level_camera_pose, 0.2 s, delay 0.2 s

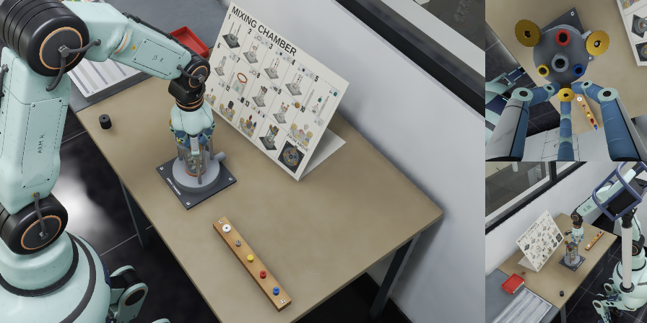R -124 1044 818, -1 100 0, 92 0 -39, 22, tips 0 -19 147, 16 8 146, -17 9 146. Base. Camera 1235, -1 81 59, 100 1 0
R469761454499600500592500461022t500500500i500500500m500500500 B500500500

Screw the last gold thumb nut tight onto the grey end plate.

R469761454500600500526501403007t500509496i490494495m508494496
